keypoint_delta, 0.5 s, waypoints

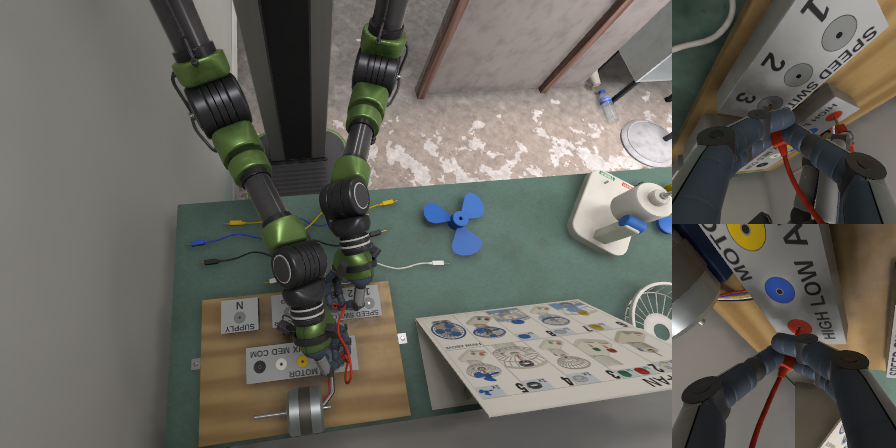R 52 698 -37, 44 80 -42, 24 35 91, 0, tips 0 -9 144, 12 -1 144, -12 14 146. L 51 702 71, -20 80 -57, 64 -33 -69, 0, tips 0 7 142, 12 0 144, -12 -15 147. Base. Camera 776, 6 94 34, 100 -6 0

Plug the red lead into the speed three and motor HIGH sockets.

R504509507495497491494498490t500509496i500496498m500487495 L503505502497501500497501500t500487493i500509495m500515494 B500500500
